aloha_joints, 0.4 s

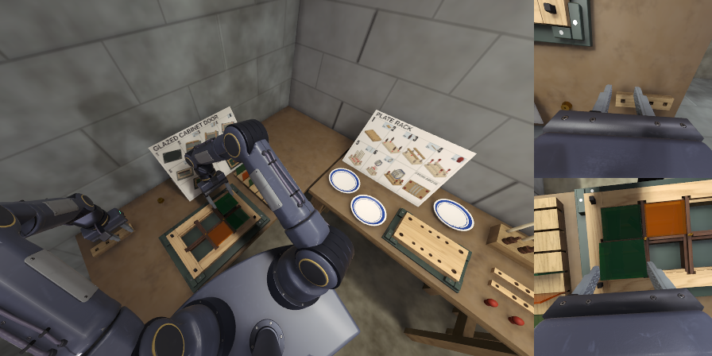R joints -19 70 -2 66 -14 77 12, 477 -38 61, -42 -12 -90, -29 96 1, 84. L joints 6 45 -20 88 -8 42 4, 503 359 73, 0 0 -100, -30 95 0, 39. Torso joints 581. Base. Camera 39 -32 767, 52 -27 -81, -46 -89 0
[0.107, 0.783, -0.341, 1.544, -0.138, 0.724, 0.063, 0.36, -0.328, 1.225, -0.042, 1.160, -0.248, 1.337, 0.212, 0.77, 0.581, 0.000, 0.000, 0.000]

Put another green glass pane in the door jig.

[0.107, 0.783, -0.340, 1.544, -0.138, 0.725, 0.063, 0.36, -0.331, 1.284, -0.045, 1.110, -0.248, 1.352, 0.219, 0.72, 0.581, 0.000, 0.000, 0.000]
